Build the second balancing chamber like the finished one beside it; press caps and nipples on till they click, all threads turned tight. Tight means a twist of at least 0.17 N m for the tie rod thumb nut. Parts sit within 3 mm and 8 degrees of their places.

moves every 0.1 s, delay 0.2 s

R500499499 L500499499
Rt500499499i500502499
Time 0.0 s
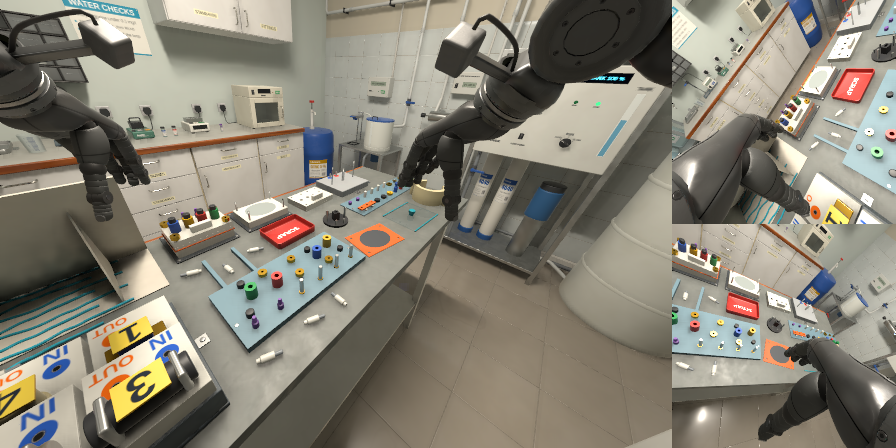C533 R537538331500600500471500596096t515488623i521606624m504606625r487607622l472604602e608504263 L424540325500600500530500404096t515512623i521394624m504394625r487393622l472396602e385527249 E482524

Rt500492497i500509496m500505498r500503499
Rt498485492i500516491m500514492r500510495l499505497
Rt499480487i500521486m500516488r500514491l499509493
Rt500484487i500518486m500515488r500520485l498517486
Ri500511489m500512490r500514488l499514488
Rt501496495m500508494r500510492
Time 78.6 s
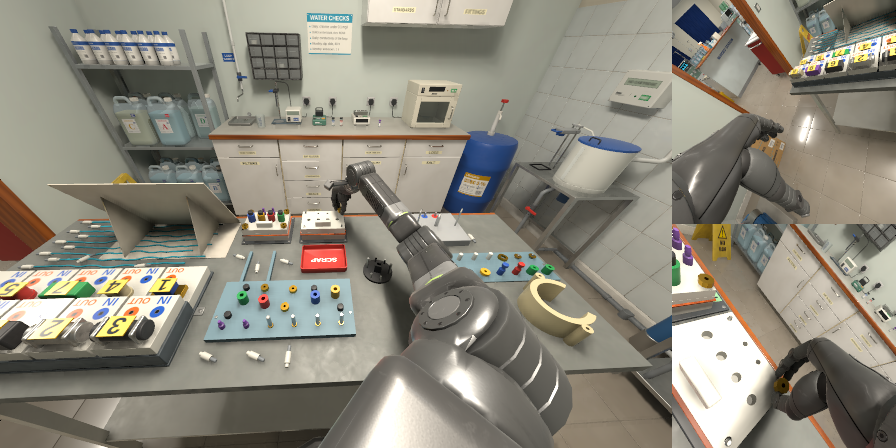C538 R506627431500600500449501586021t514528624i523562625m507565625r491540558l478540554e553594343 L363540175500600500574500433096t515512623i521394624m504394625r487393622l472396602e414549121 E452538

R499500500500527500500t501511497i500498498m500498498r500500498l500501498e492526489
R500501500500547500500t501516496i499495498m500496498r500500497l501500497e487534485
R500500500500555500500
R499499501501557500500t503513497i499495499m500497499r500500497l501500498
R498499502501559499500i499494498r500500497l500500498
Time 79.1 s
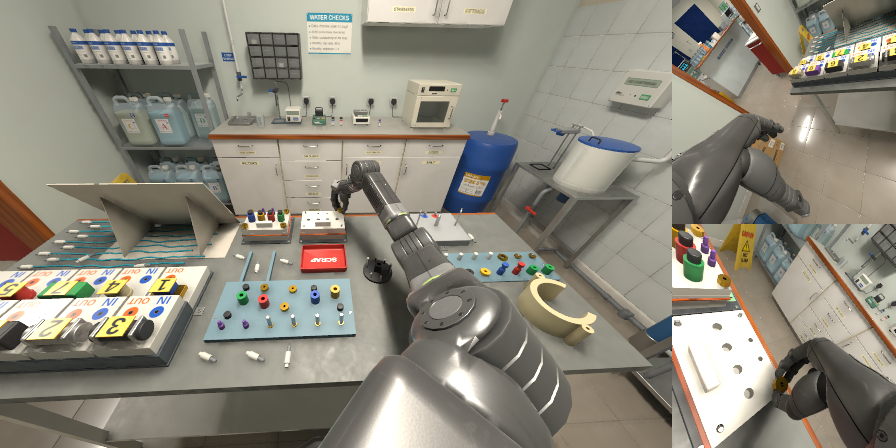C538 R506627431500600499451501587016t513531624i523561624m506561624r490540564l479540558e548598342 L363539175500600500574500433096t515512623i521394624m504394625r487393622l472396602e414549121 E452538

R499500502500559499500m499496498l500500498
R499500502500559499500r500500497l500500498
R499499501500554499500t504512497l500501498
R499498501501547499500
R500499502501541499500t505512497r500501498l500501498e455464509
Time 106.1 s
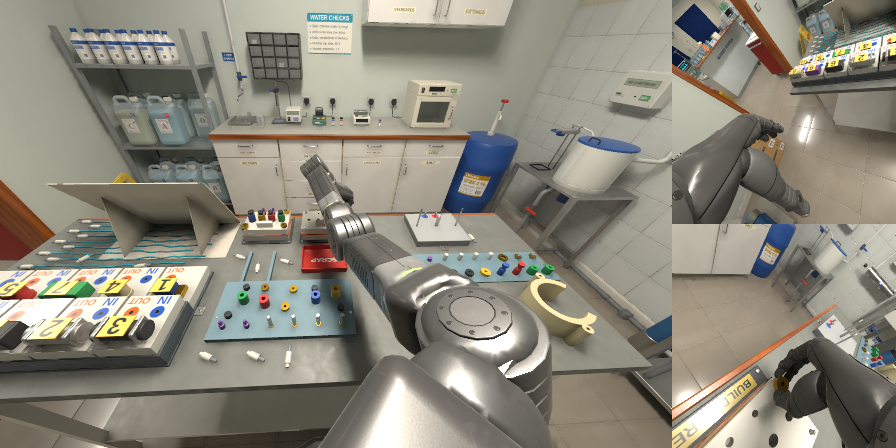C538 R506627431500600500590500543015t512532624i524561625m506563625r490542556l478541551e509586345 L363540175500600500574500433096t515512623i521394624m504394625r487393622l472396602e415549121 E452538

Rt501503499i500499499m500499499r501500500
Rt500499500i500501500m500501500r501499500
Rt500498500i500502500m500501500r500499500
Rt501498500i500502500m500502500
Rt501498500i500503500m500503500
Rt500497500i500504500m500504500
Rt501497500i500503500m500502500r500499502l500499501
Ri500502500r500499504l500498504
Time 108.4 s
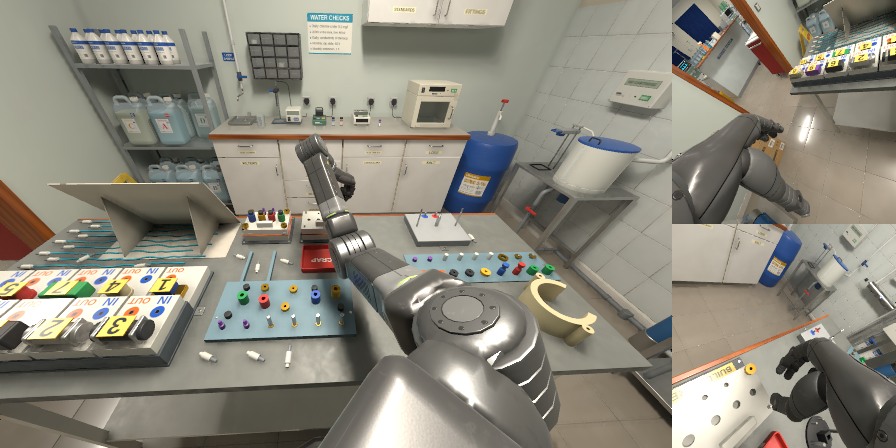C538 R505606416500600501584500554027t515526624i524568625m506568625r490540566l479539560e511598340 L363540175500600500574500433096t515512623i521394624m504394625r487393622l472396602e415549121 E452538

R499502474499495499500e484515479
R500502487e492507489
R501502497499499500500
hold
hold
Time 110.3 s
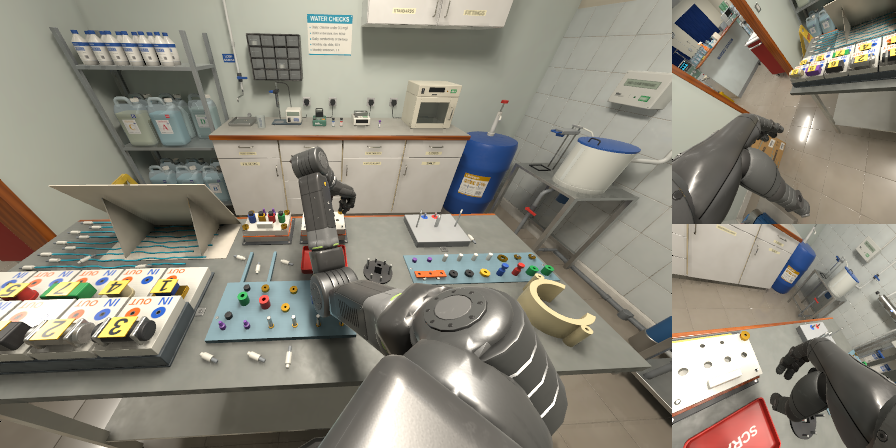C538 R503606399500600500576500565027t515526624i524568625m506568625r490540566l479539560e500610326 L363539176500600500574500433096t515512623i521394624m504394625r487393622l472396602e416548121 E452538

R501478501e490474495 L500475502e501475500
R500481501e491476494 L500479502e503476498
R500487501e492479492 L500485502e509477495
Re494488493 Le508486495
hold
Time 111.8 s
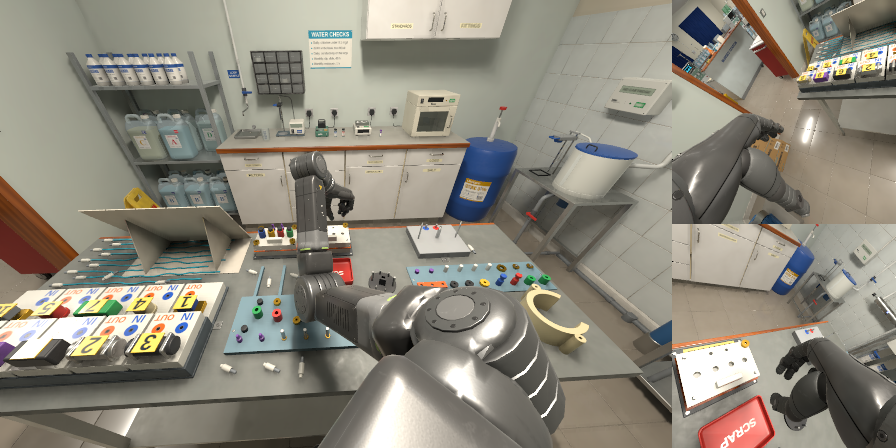C538 R499607400499600500576501565027t515526624i524568625m506568625r490540566l479539560e490608324 L360539177499600500574500433096t515512623i521394624m504394625r487393622l472396602e416545121 E452538

B521523499
B510511500
hold
hold
hold
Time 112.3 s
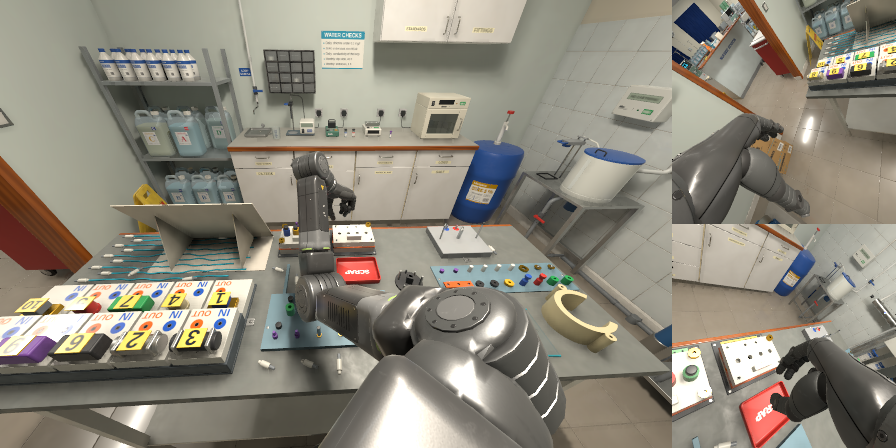C538 R503607401501600500576499565027t515526624i524568625m506568625r490540566l479539560e495608324 L363541178501600500574499433096t515512623i521394624m504394625r487393622l472396602e421545121 E452538

hold
hold
hold
hold
hold
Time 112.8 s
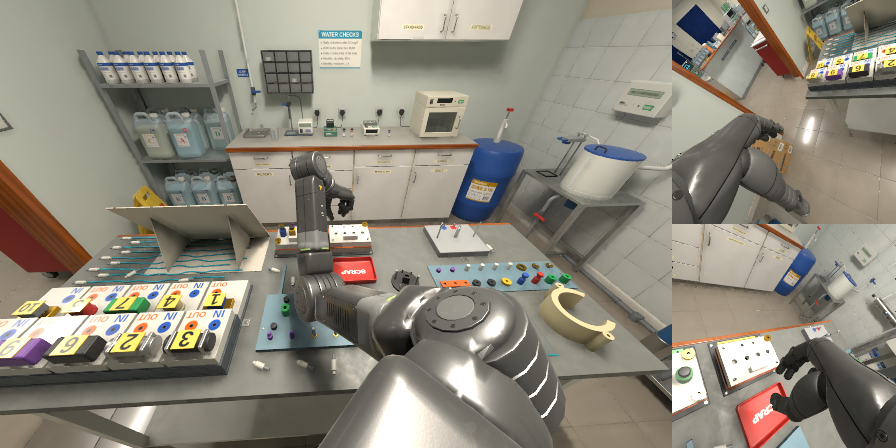C538 R501607400500600500576500565027t515526624i524568625m506568625r490540566l479539560e491608323 L361540177501600500574500433096t515512623i521394624m504394625r487393622l472396602e417545121 E452538

hold
hold
hold
R502500502501500500500
R508502505503499500500e510507501
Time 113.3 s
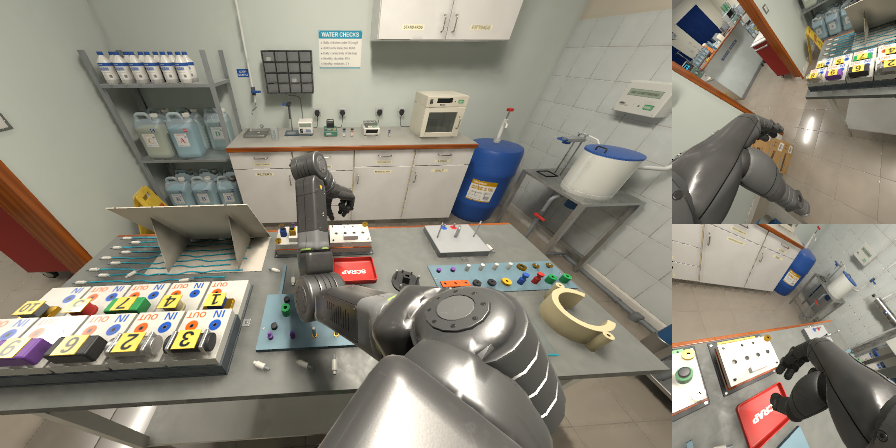C538 R501607400500600500576500565027t515526624i524568625m506568625r490540566l479539560e491608323 L361540177500600500574500433096t515512623i521394624m504394625r487393622l472396602e417545121 E452538

R515503508505498499500e519512502
R521504511507497498500e527517503
R525502513510495498500e535520503
R525500512512493498500e543521501
R524497511513490497500e550520500
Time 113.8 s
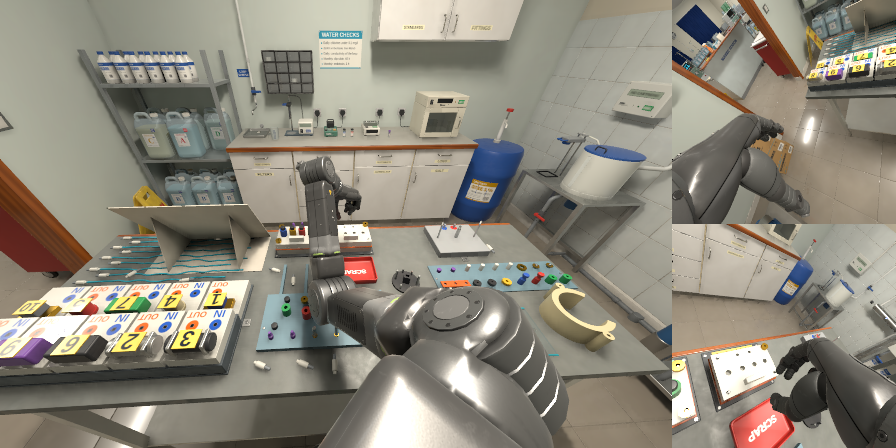C538 R508608404502600509574493567027t515526624i524568625m506568625r490540566l479539560e498612324 L361540177500600500574500433096t515512623i521394624m504394625r487393622l472396602e417545121 E452538

R520495510514487495500e558519499
R513494506513483494500e564516498
R504494501512479494500e567510496
R495496494510475493500e569503494
R484500486507473493500e568496494
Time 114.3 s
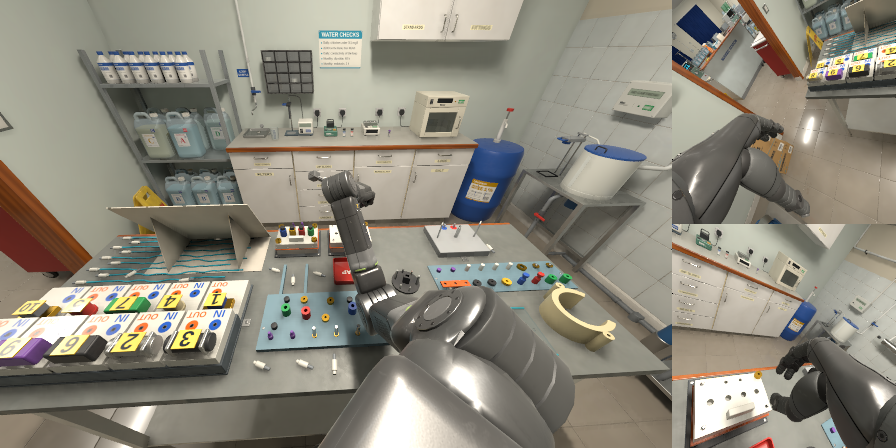C538 R517606409505594533555470578027t515526624i524568625m506568625r490540566l479539560e525622324 L361540177500600500574500433096t515512623i521394624m504394625r487393622l472396602e417545121 E452538

R475507476503470493500e568489494
R470516466498469493500e564482495
R469524457494469493500e557477496
R470530448490469493500e551473497
R475534442487471493500e543471498
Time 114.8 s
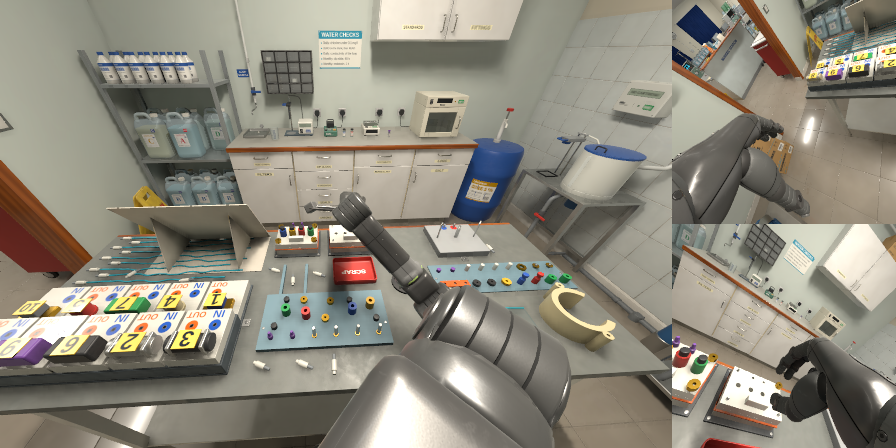C538 R506610397498592539505461592027t515526624i524568625m506568625r490540566l479539560e560618321 L361540177500600500574500433096t515512623i521394624m504394625r487393622l472396602e416545121 E452538

R481534440485475493500e536470500
R487532442484478494500e528471502
R493528446484482495500e522474502
R498523454486486495500e516479502
R500516465489490496500e511484502
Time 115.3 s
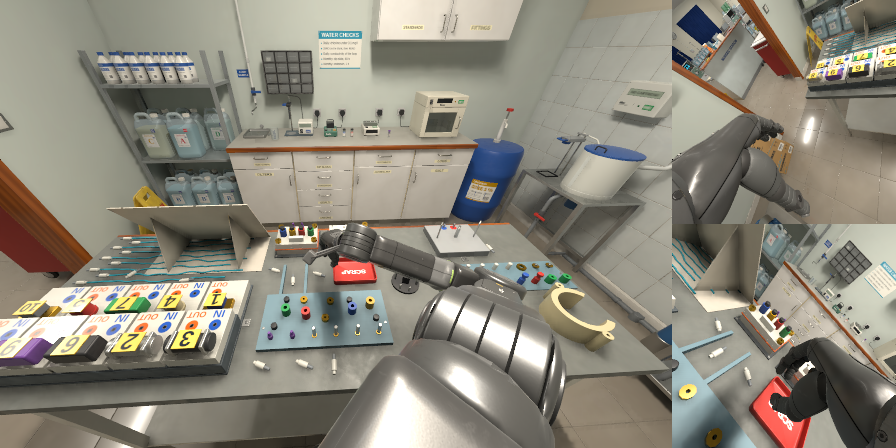C538 R495627366496599514458485590027t515526624i524568625m506568625r490540566l479539560e581604321 L361540177500600500574500433096t515512623i521394624m504394625r487393622l472396602e416545121 E452538

R500511477492494498500e507489502
R500505490496497499500
hold
R499499501
hold
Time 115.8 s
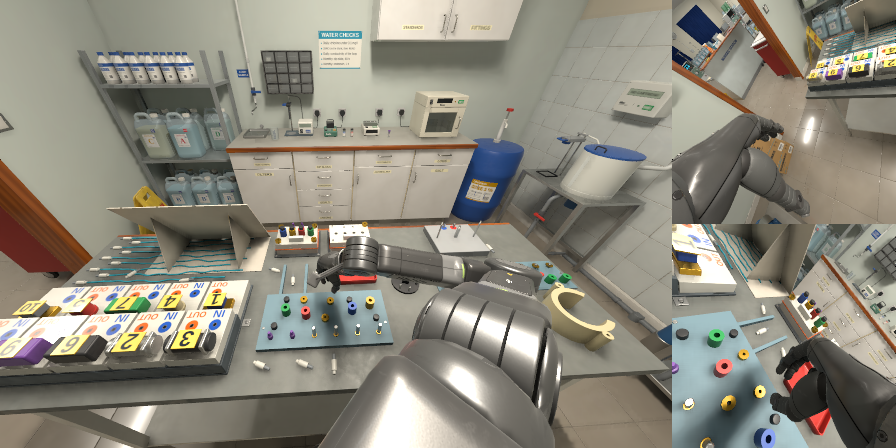C538 R495634351500600500446500584027t515526624i524568625m506568625r490540566l479539560e586596322 L361540177500600500574500433096t515512623i521394624m504394625r487393622l472396602e416545121 E452538

hold
hold
hold
R499500502
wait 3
R500510501t500497500i500503500m500502500
R500520501
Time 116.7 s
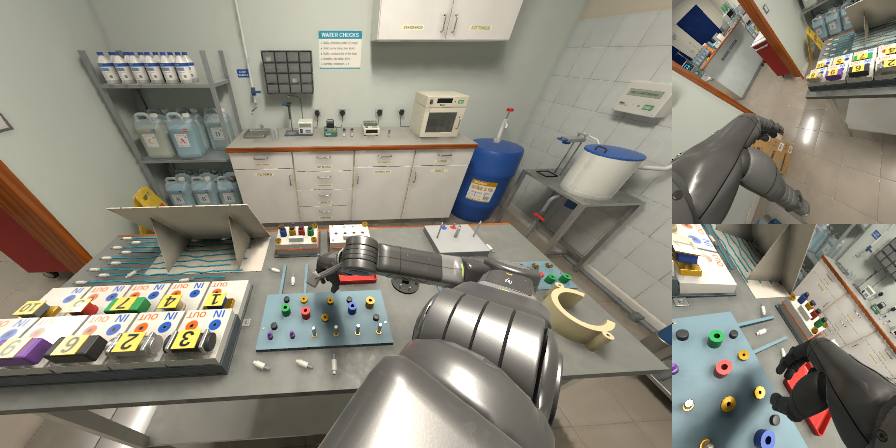C538 R495634351500600500446500584027t515526624i524568625m506568625r490540566l479539560e586596322 L361540177500600500574500433096t515512623i521394624m504394625r487393622l472396602e416545121 E452538

R500528501m500502500
R500530501
R500526501
R499519501
R499510501
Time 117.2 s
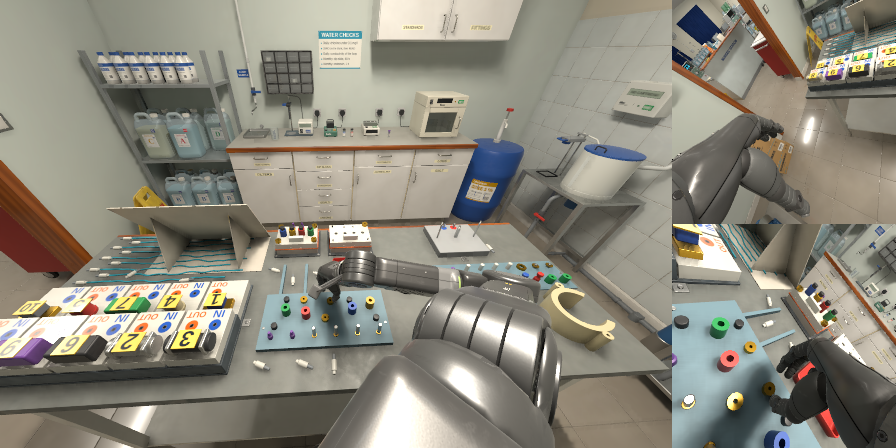C538 R495646351500600500446500584032t515523624i524571625m506570625r490540566l479539560e586601318 L361540177500600500574500433096t515512623i521394624m504394625r487393622l472396602e416545121 E452538

hold
hold
hold
R500509502t500505500i500496500m500494500
R501516502t500511500i500490500m500489500
R501513501t500511500i500489500m500489500
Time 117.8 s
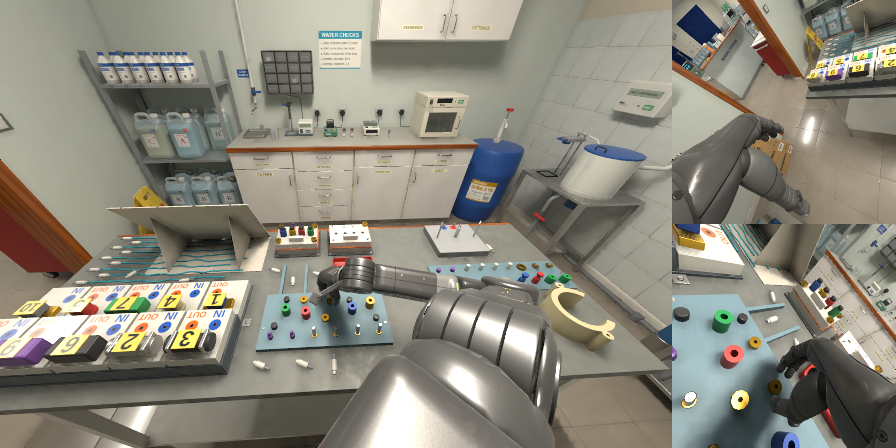C538 R495649351500600500446500584032t515523624i524571625m506570625r490540566l479539560e586603316 L361540177500600500574500433096t515512623i521394624m504394625r487393622l472396602e416545121 E452538

R500505501t500506500i500493500m500494500
Rt501500500i499500500m500499499
R499501501499500500500t501505498i499499499m500498498r500500499l500500499
Rt501508497i499497499m500496498r500500497l500500497
Rl501500497
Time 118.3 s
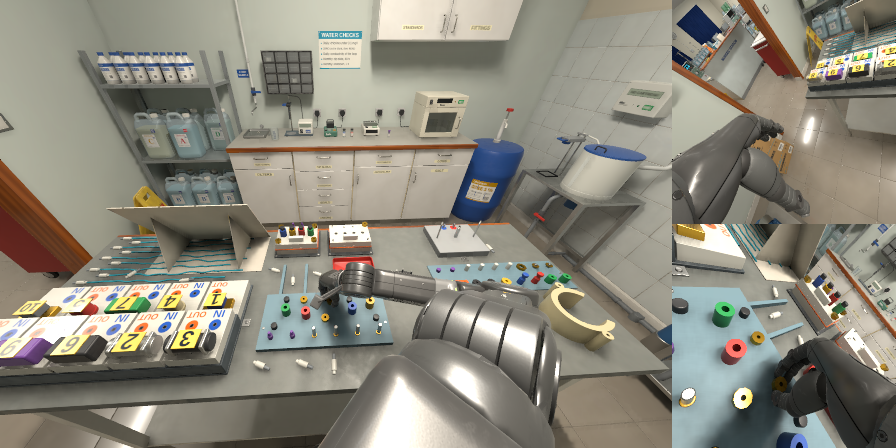C538 R495654352500600500446500584017t514530625i524562626m506561626r490540566l479539560e586605314 L361540177500600500574500433096t515512623i521394624m504394625r487393622l472396602e416545121 E452538

Rt501508498r500500497
R500493501m500496499r500500497l501501498
R501480502l500500498
R503466507r500500497l500500498
R507457515r500500497l500500498e508471518
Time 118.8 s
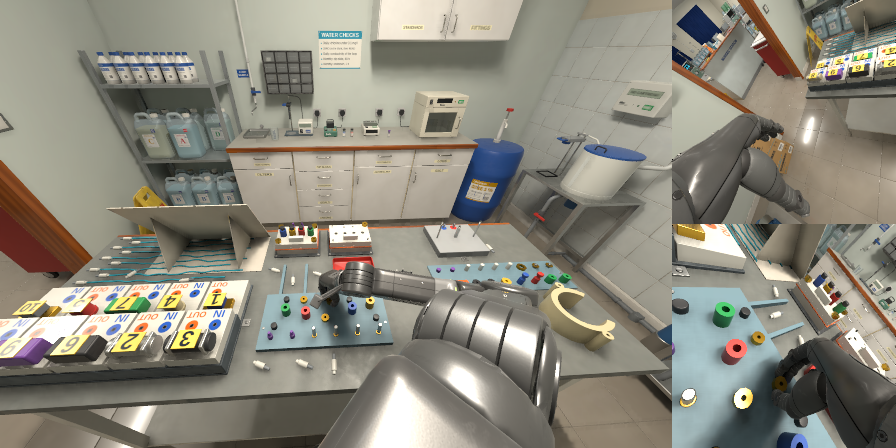C538 R495653352500600499446500584016t515531624i524563625m506561625r491540562l479539556e586604315 L361540177500600500574500433096t515512623i521394624m504394625r487393622l472396602e416545121 E452538

R513459525500501500500
R519469534500502500500t500507498r499501498l500501498
R523481542500503500500
R525491545500503500500
R525497547500503500500r500501498l500501499
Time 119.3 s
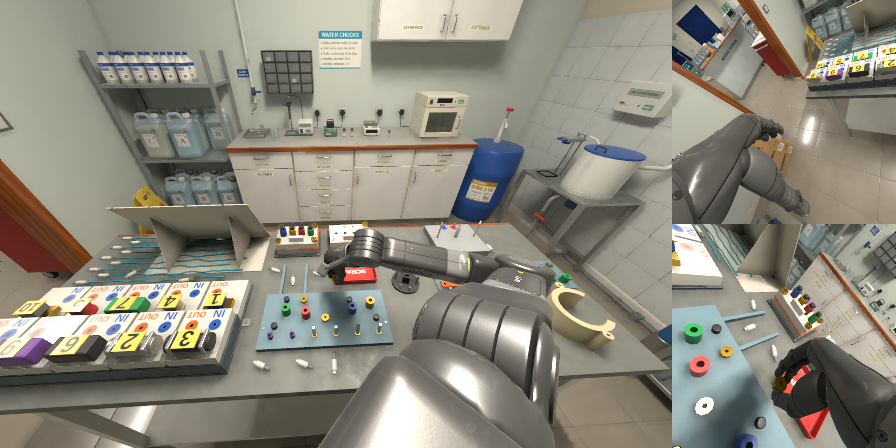C538 R501634361500600500448500585016t515531624i524563626m506561625r490540558l479540553e590592321 L361540177500600500574500433096t515512623i521394624m504394625r487393622l472396602e416545121 E452538

R525500547500503500500
R526500548500503499500
R526500547500503499500r500502499l500501499
R526500548501503500500
R525500547501503500500e496487512
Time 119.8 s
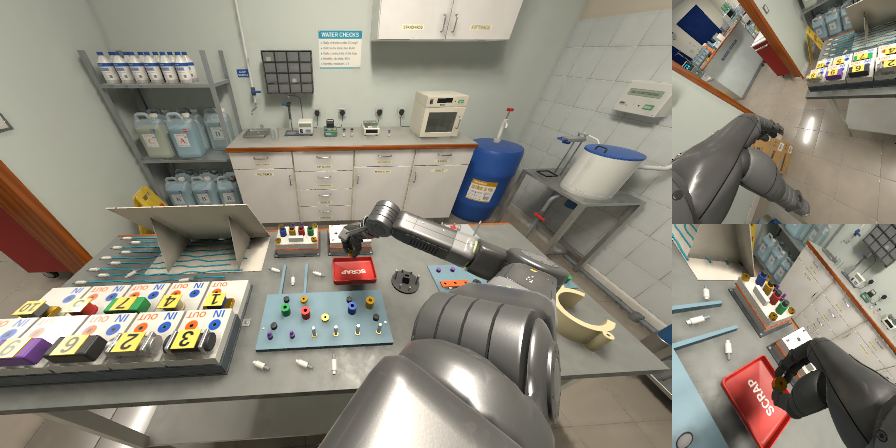C538 R514632385500600499452501588016t515531624i524563626m506561626r490541556l478541551e592589321 L361540177500600500574500433096t515512623i521394624m504394625r487393622l472396602e416545121 E452538

R525501546
R524504544500502500500
R519509535500502500500
R511515521
R504515508501501499500
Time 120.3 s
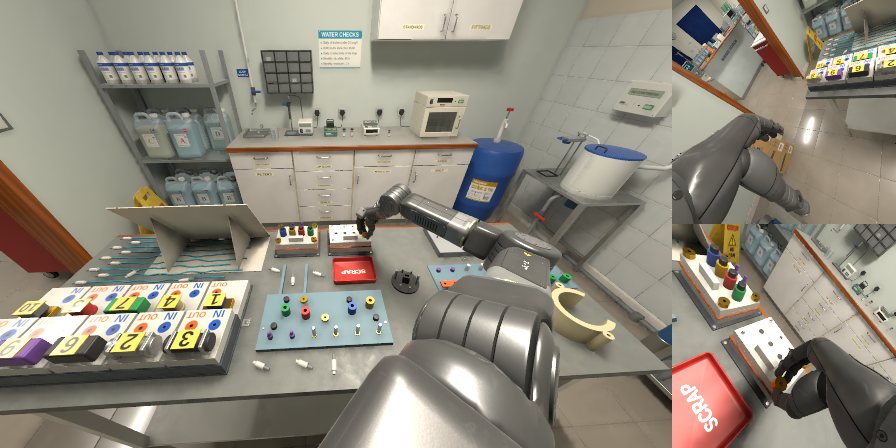C538 R528633408500600499456501590016t515531624i524563626m506561626r490543556l478542551e589582327 L361540177500600500574500433096t515512623i521394624m504394625r487393622l472396602e416545121 E452538

R500509502
R499502501
hold
hold
hold
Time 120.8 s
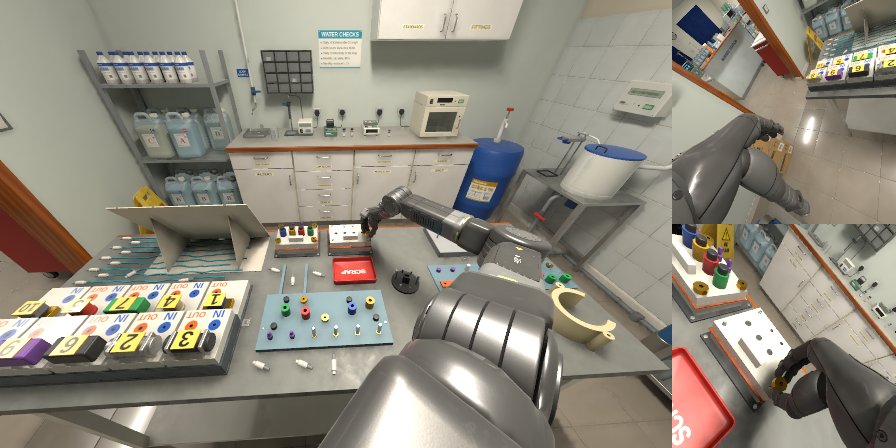C538 R531638414500600500457500590016t515531624i524563626m506561626r490543556l478542551e587582329 L361540177500600500574500433096t515512623i521394624m504394625r487393622l472396602e416545121 E452538

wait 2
R499499499
hold
R499500500
hold
Rt499507498i500496498
Rt499508498i500495498m500495498
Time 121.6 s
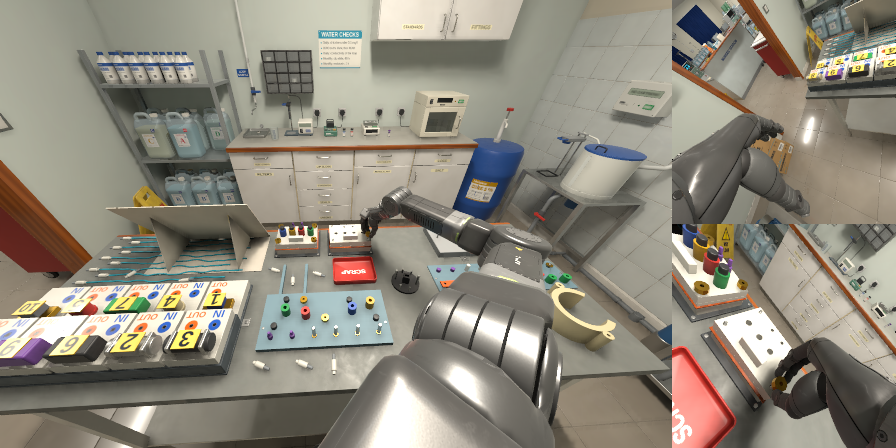C538 R531638414500600500458500591016t515531624i524563626m506561626r490543556l478542551e587582329 L361540177500600500574500433096t515512623i521394624m504394625r487393622l472396602e416545121 E452538

R499503500t500512497i499494498m499493497
R499506500
R499506501t501513496
R499504501i499494498
R499503501
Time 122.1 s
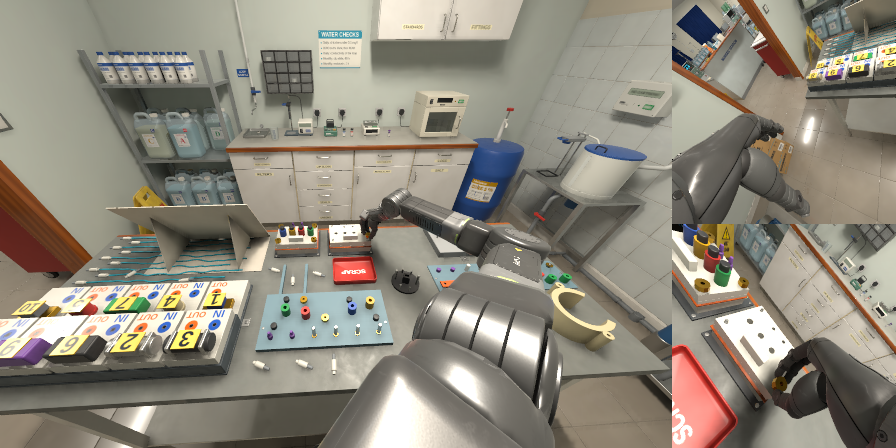C538 R531640414500600500458500591015t514532624i524562625m506560625r490543556l478542551e587583329 L361540177500600500574500433096t515512623i521394624m504394625r487393622l472396602e416545121 E452538

R499504500
hold
hold
hold
hold
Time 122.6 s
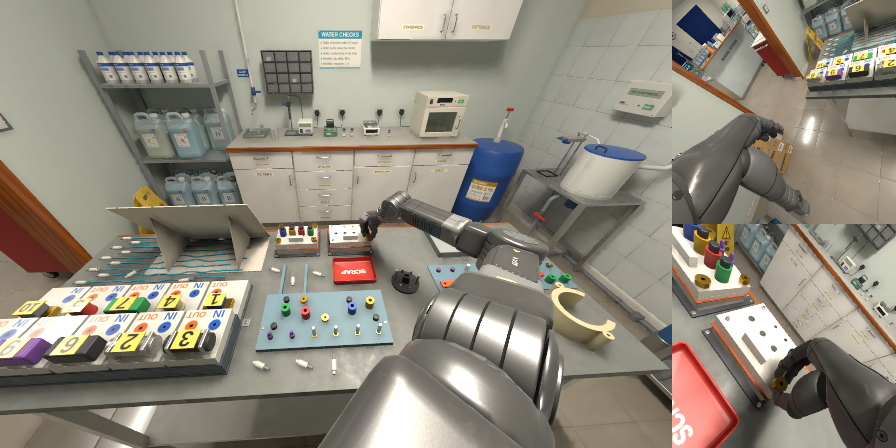C538 R531642414500600500458500591014t514532624i524561625m505560625r490543556l478542551e586584329 L361540177500600500574500433096t515512623i521394624m504394625r487393622l472396602e416545121 E452538

hold
Rt501507498i499497499m500497499
Rt500501500i500500501m500499500
Rt500499500i500501500m500501500
Rt500499500i500502500m500502500
Rt500498500i500503500m500503500
Rt500498500i500503500m500503500
Rt500497500m500504500
Ri500502500m500505500r500499502l500499501
Rt501498500i500502500r500497503l501497503
Ri500502500m501503500r500498506l501498506
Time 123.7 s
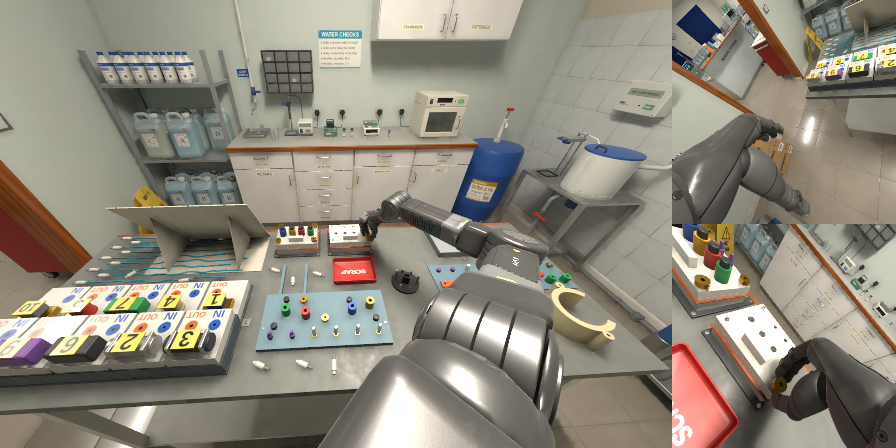C538 R531642414500600500458500591022t514527624i524565625m505564625r490543556l478542551e586584329 L361540177500600500574500433096t515512623i521394624m504394625r487393622l472396602e416545121 E452538

Rr500499504l501498505
Rl500500502
Rr500500502l500500502
Rl500500502
Rr500500502
Rr500500502l500500502
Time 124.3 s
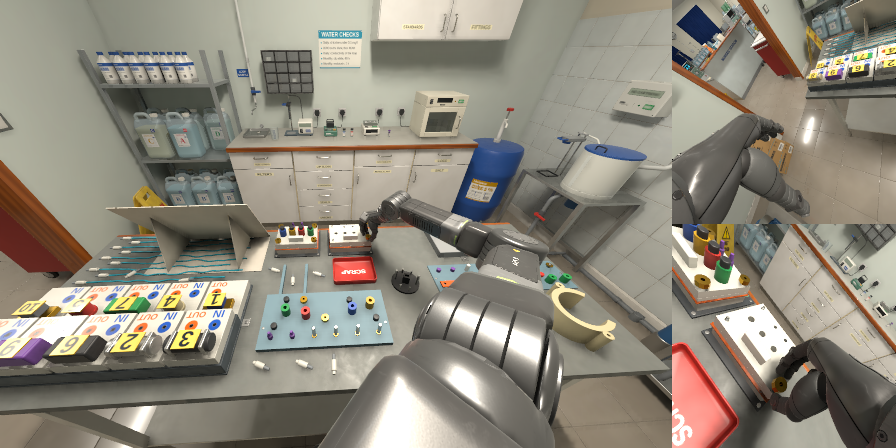C538 R531642414500600500458500591028t515526624i524568625m506569625r490541562l478539557e587584329 L361540177500600500574500433096t515512623i521394624m504394625r487393622l472396602e416545121 E452538

Rr500500502e496516496
Rr500500502e490535490
Re483544489
R499500501l501500500e478543490
Re474540491
Re470537492
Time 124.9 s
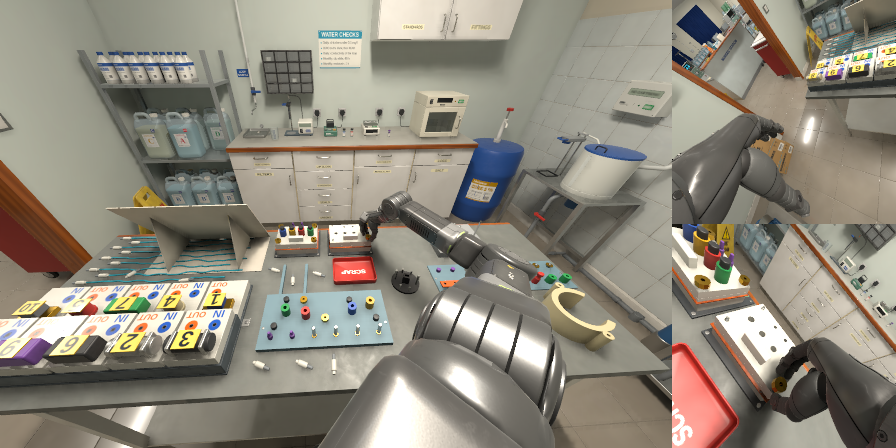C538 R531642414500600500458500591028t515525624i524568625m506569625r490541565l478539559e583595326 L361540177500600500574500433096t515512623i521394624m504394625r487393622l472396602e416545121 E452538

Re466534493
Re463530495
Re460526497
Re458522498
Re466515499
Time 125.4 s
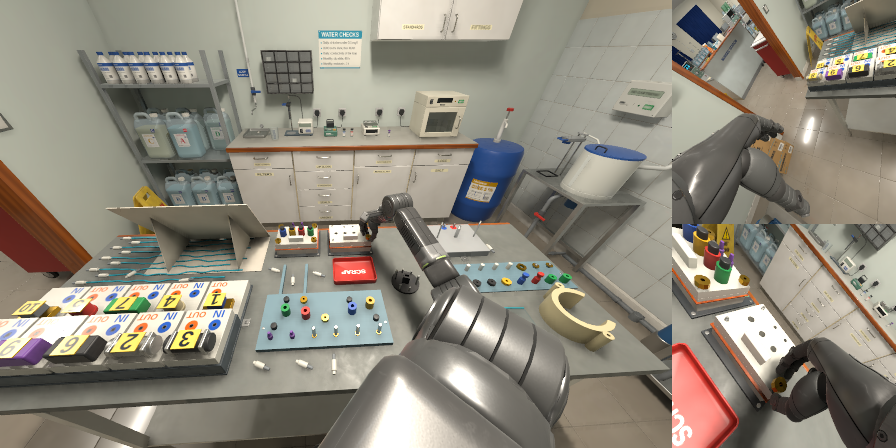C538 R531642414500600500457500591028t515525624i524568625m506569625r490541566l479539559e566614322 L361540177500600500574500433096t515512623i521394624m504394625r487393622l472396602e416545121 E452538

hold
hold
R500500501500500500500
hold
hold
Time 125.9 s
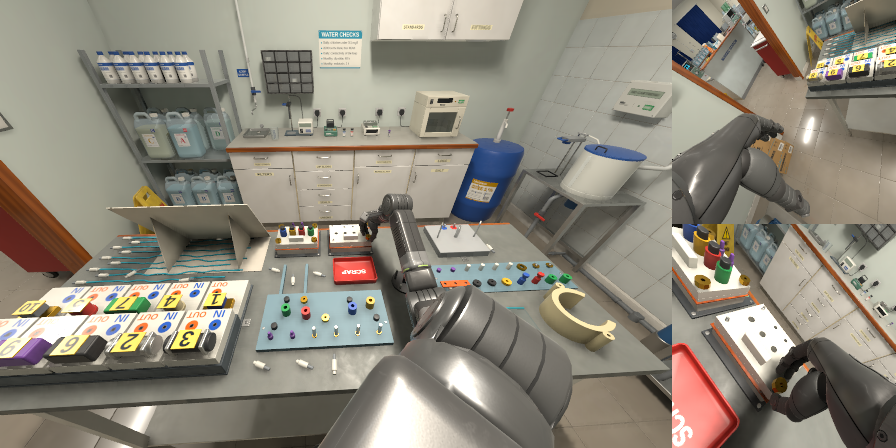C538 R531642414500600500458500591028t515525624i524568625m506569625r490541566l479539559e554620322 L361540177500600500574500433096t515512623i521394624m504394625r487393622l472396602e416545121 E452538

R499500500500493500500i500501500
R499500500500485500500t501505499i499499500m500498499
R500500501500473500500t500502500i500499500m500498500
R500500501500463500500t500503500i500499500
R500499501500459500500t500507498i500497499m500497499r500500498l500500498
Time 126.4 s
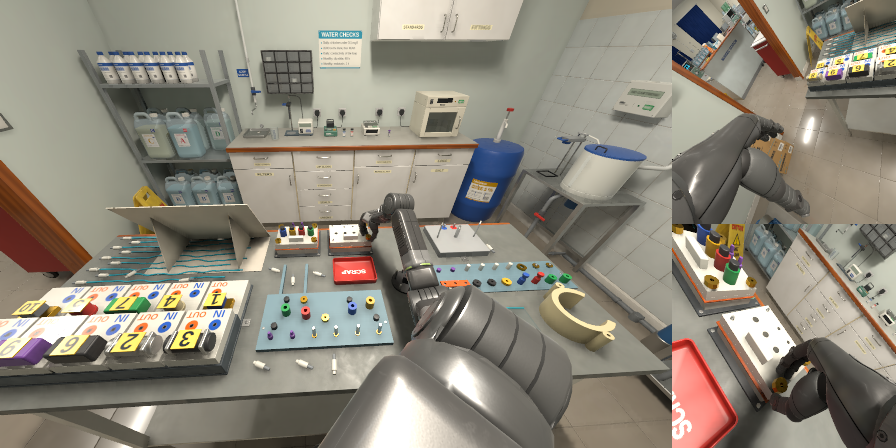C538 R531642414500600500449500586027t515526624i524568625m506568625r490541566l479539559e555619323 L361540177500600500574500433096t515512623i521394624m504394625r487393622l472396602e416545121 E452538

R499499501500458500500t500502500i500496500m500497500r500500501l500499500e500472527
R499499501500458501500t500498501m500496501l500500501
R499499501500464501500t499497501i500498501m500497501
R499500501500496500500t500501500i500501500m500501500
R499500501500532499500t500508499i499498500m500498499r500500499l500500499
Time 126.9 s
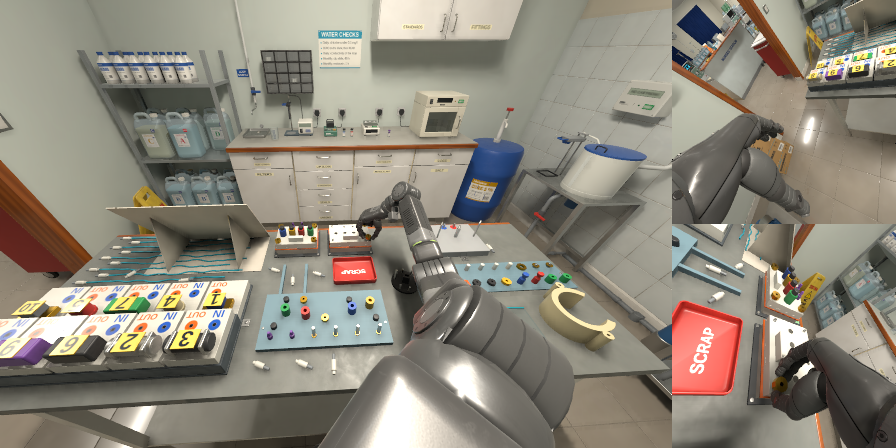C538 R531642414500600500405500531020t516529624i524564625m506564625r490540566l479539559e557606335 L361540177500600500574500433096t515512623i521394624m504394625r487393622l472396602e416545121 E452538

R500501499500553500500t501513497i499495499m500495498r500500497l500500497e505541462
R500498499501557500500t502516495i499493498m500493497l501500497
R498499499500559500500t503514496r500500497
R497499500500559500500i499493498m499494498r500500497l501501497e476528478
R497498501501558500500
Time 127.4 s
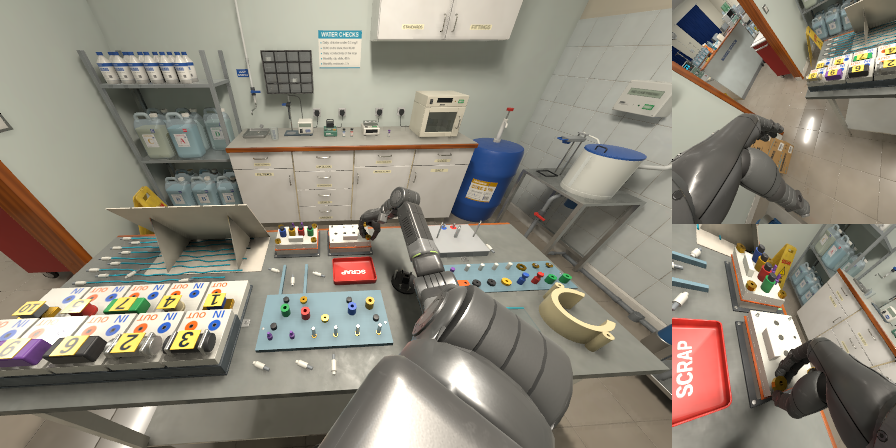C538 R531643414500600499430501571015t513532624i523562625m507561624r490541564l479539557e558615326 L361540177500600500574500433096t515512623i521394624m504394625r487393622l472396602e416545121 E452538

R497498501501559499500r500500497
R498498501500559499500t504513496m500495498r500500497l500500498
R498499501500558500500
R498499501500558499500r500501497l500500498
R498498502500559499500
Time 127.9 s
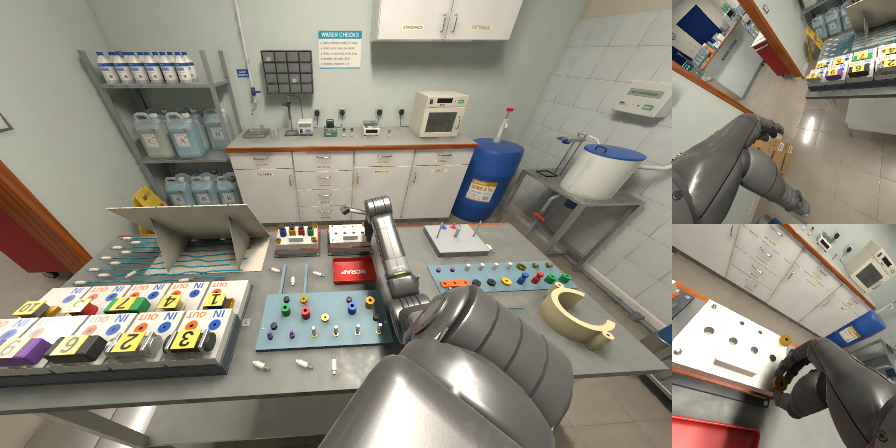C538 R532642414500600499527501596014t513532624i523562625m506560624r491540560l479540554e541624321 L361540177500600500574500433096t515512623i521394624m504394625r487393622l472396602e416545121 E452538

R498498502500558499500
R498498502500558499500r499501499l500501499
R498498502500554499500
R499498502500548499500
R499498502500532499500t503508498i500496499m500497499
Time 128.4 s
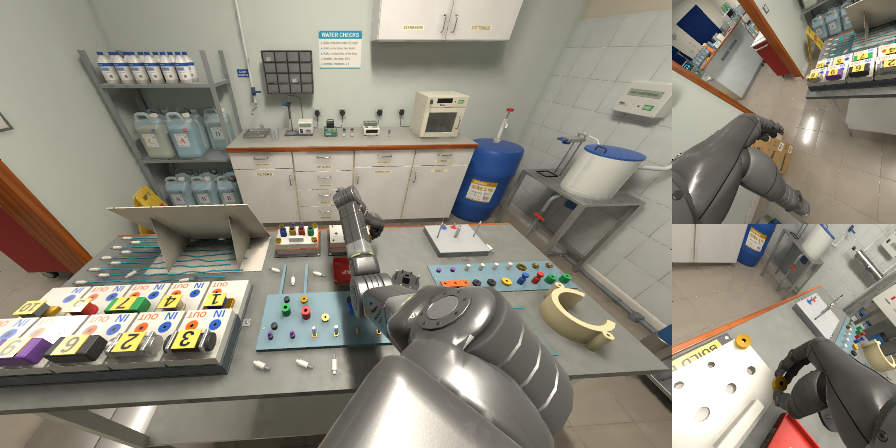C538 R532643414499600500597501526014t513532624i523562625m506560624r490541557l479540552e519614332 L361540177500600500574500433096t515512623i521394624m504394625r487393622l472396602e416545121 E452538

R499498502500498499500t501501500i500499500m500499500
R500498502500468500500t500499500i500501500m500501500
R500498502500452500500t500498500i500501500m500501500
R500499502500445500500t500498500i500502500m500502500e530542468
R500500501500442500500t500498500
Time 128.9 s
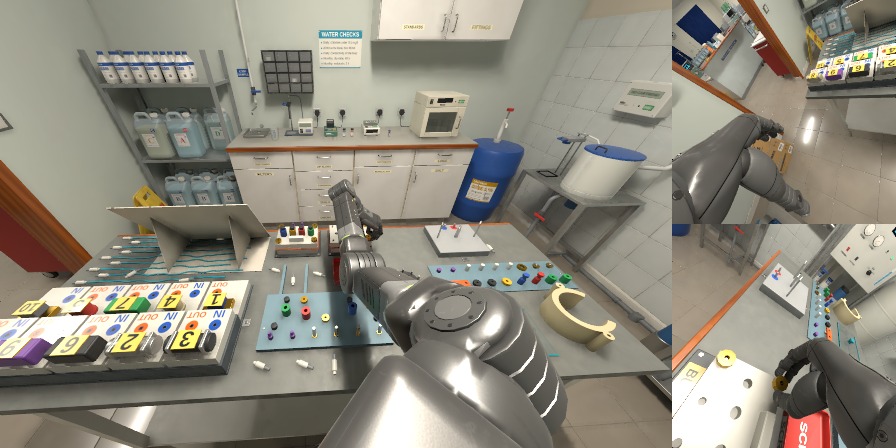C538 R532642414500600500600500501016t513531624i524563626m506561625r490542557l478541552e516608336 L361540177500600500574500433096t515512623i521394624m504394625r487393622l472396602e417545121 E452538

R500500501500442500500m500501499
R500500500500442500500
R500500500500442500500e547509485
R501499500500443501500
R501499501500443501500
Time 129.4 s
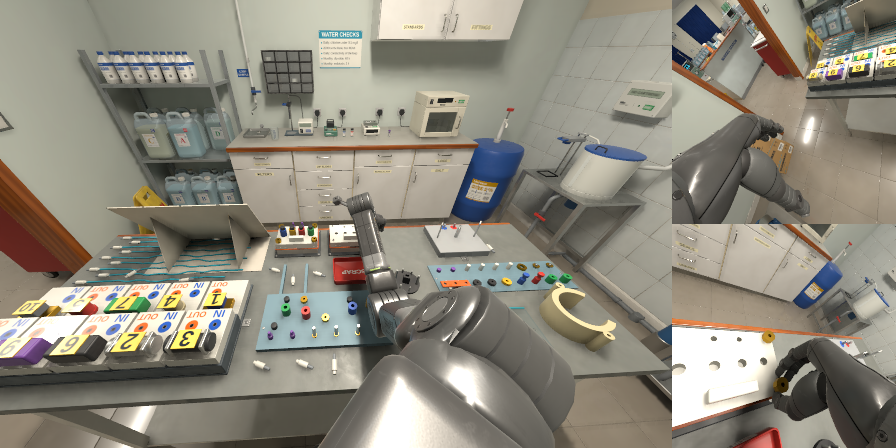C538 R531642414500600499551500586021t513528624i524565626m506564624r490542557l478541552e534624322 L361540177500600500574500433096t515512623i521394624m504394625r487393622l472396602e416545121 E452538

R501500501500442501500r500499501l500499501
R501500501500443501500m500501501
R501500502499443501500t501500500i500501500r500500502l500499502e523473522
R501500502499442501500t502501501i500497500r500499509l501499507
R500500501499443501500t502501500i500498499r500499508l501499507
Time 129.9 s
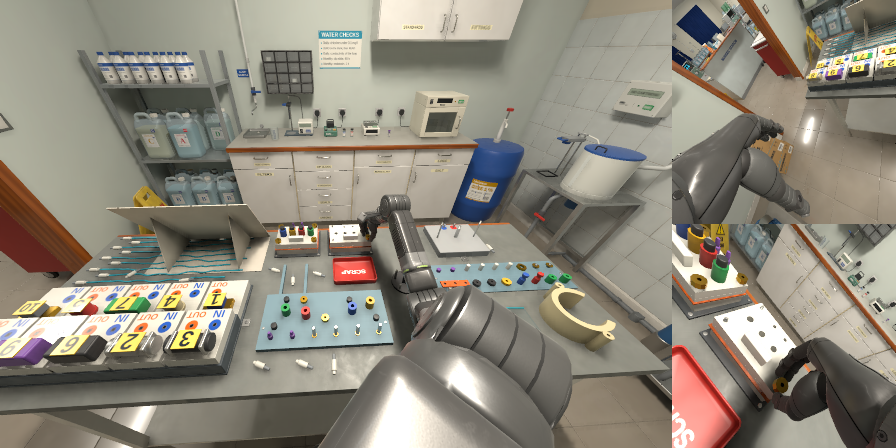C538 R531642414501600500451500587022t513528624i524565626m506564624r490541557l478540552e556619322 L361540177500600500574500433096t515512623i521394624m504394625r487393622l472396602e416545121 E452538

R499500501500447501500t502506499i500496499m500498499r500500505l501499504
R500499501500474501500t502512497i499495498m500495498r500501498l500500499
R500499501500515501500t501515496i499494499m500493498r500500497l501500497
R499500500500544500500r500500497e507535469
R499499500500555500500i499494498r500500497l501501498
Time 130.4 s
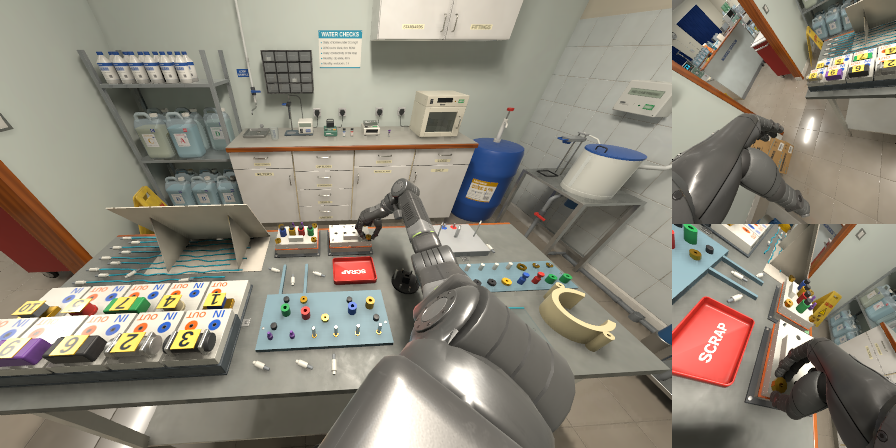C538 R531642414500600500402500520018t516529624i523561625m506563624r490541565l479539558e558602337 L361540177500600500574500433096t515512623i521394624m504394625r487393622l472396602e416545121 E452538

R500499500500558500500t502513496i499494498l500500498e492535468
R499499501500559500500t503514496m500496498r500500497l500500498
R499499501500560500500t504513496m500495498l500500498
R499499501501560500500r500501497l500501498
R499499501501560499500
